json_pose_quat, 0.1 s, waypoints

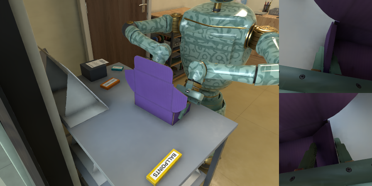R 601 -84 49, 58 -2 -81, -3 -100 0, 42. L 602 110 26, 57 -2 -82, -2 -100 1, 9. Base. Camera 1159 381 534, -62 -55 -55, -66 75 0
{"right": {"position": [0.601, -0.084, 0.049], "rotation": [0.004, 0.952, -0.013, 0.305], "gripper": 0.042}, "left": {"position": [0.602, 0.110, 0.026], "rotation": [0.006, 0.954, -0.009, 0.299], "gripper": 0.009}, "base": [0.000, 0.000, 0.000]}

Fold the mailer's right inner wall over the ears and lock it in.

{"right": {"position": [0.601, -0.089, 0.037], "rotation": [0.004, 0.953, -0.013, 0.303], "gripper": 0.035}, "left": {"position": [0.603, 0.109, 0.024], "rotation": [0.009, 0.955, -0.008, 0.297], "gripper": 0.000}}
